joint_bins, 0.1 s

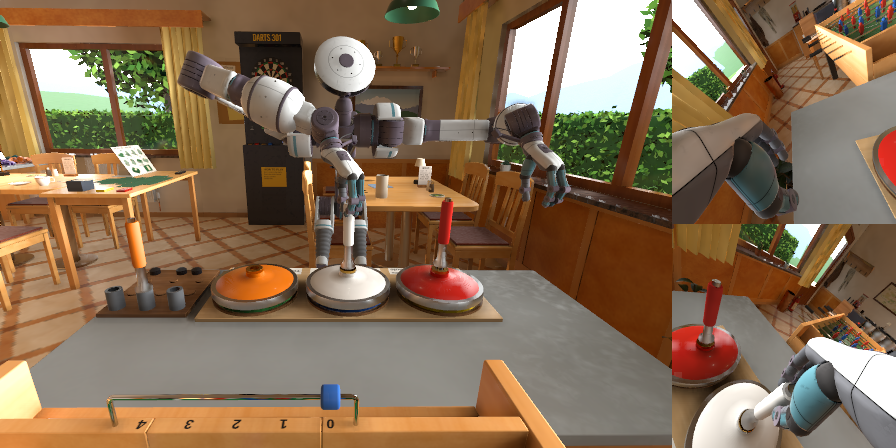R joints 146 35 -119 120 -114 51 -111, 679 -1 282, 0 -2 -100, 89 45 0, 29, tips 21 34 153, 30 84 155, 6 82 154. L joints 112 93 -78 116 66 -68 47, 623 571 302, -1 1 -100, -94 -34 0, 50, tips 22 -23 153, 30 -93 154, 6 -93 154. Torso joints 405. Base. Camera 1563 -43 505, -96 1 -29, 1 100 1

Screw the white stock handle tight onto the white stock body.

128 128 128 128 128 127 127 54 128 128 128 128 128 128 128 127 128 128 128 128 128 128 128 128 107 128 128 128 128 128 128 128 128 128 128 128 128 128
